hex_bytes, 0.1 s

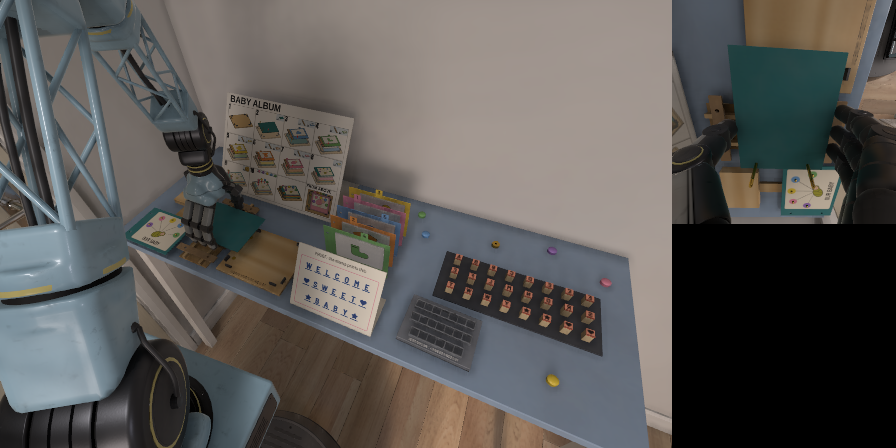R -345 675 659, -1 100 -2, -43 -2 -90, 126, tips 0 -75 176, 30 75 178, 0 75 178, -30 74 178. Base. Camera 1540, -3 73 68, 100 4 0

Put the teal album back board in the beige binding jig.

939839814800800800445800800800800800800800800800800800800800800800
